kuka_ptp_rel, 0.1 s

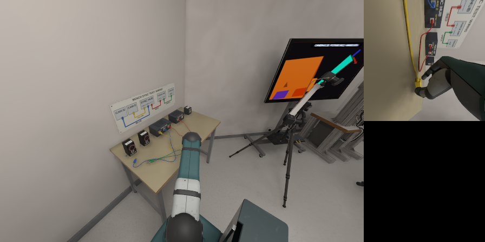R joints 61 74 69 -32 -53, 430 -695 21, -12 -77 -63, 91 -33 24, 15, tips 15 26 124, 15 68 126, 6 43 74. Torso joints 635. Base. Head -53 34. Camera -7 101 826, 50 -67 -56, -80 -60 0

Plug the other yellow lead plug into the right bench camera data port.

PTP_REL {A1 -0.01, A2 0.15, A3 -0.18, A4 0.04, A5 0.00}
GRIP(6.9)
